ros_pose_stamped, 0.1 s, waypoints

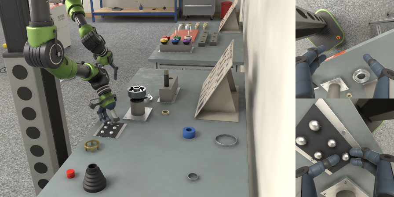R 199 -41 7, 0 0 -100, -72 69 0, 21, tips 0 -20 129, 12 18 131, -12 18 130. L 135 260 101, 0 0 -100, 65 76 0, 87, tips 0 53 145, 12 -51 147, -12 -51 147. Base. Camera 523 -1303 706, -11 91 -41, 99 9 -5
right_pose: {position: {x: 0.1992, y: -0.0409, z: 0.0068}, orientation: {x: -0.393, y: 0.919, z: 0.000, w: 0.000}}
right_gripper: {position: 0.0207}
right_thumb: {thumb_x: 0.0000, thumb_y: -0.0195, thumb_z: 0.1294}
right_index: {index_x: 0.0115, index_y: 0.0183, index_z: 0.1309}
right_middle: {middle_x: -0.0115, middle_y: 0.0183, middle_z: 0.1301}
left_pose: {position: {x: 0.1352, y: 0.2604, z: 0.1010}, orientation: {x: -0.346, y: -0.938, z: 0.002, w: 0.000}}
left_gripper: {position: 0.0871}
left_thumb: {thumb_x: 0.0000, thumb_y: 0.0528, thumb_z: 0.1451}
left_index: {index_x: 0.0115, index_y: -0.0514, index_z: 0.1467}
left_middle: {middle_x: -0.0115, middle_y: -0.0513, middle_z: 0.1468}
base: {forward: 0.0000, left: 0.0000, turn_left: 0.000}

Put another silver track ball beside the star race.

right_pose: {position: {x: 0.1988, y: -0.0413, z: 0.0046}, orientation: {x: -0.398, y: 0.918, z: 0.001, w: 0.001}}
right_gripper: {position: 0.0212}
right_thumb: {thumb_x: 0.0000, thumb_y: -0.0194, thumb_z: 0.1295}
right_index: {index_x: 0.0115, index_y: 0.0181, index_z: 0.1310}
right_middle: {middle_x: -0.0115, middle_y: 0.0174, middle_z: 0.1302}
left_pose: {position: {x: 0.1354, y: 0.2608, z: 0.1007}, orientation: {x: -0.351, y: -0.936, z: 0.001, w: 0.000}}
left_gripper: {position: 0.0881}
left_thumb: {thumb_x: 0.0000, thumb_y: 0.0537, thumb_z: 0.1450}
left_index: {index_x: 0.0115, index_y: -0.0518, index_z: 0.1467}
left_middle: {middle_x: -0.0115, middle_y: -0.0520, middle_z: 0.1468}
base: {forward: 0.0008, left: 0.0002, turn_left: 0.001}
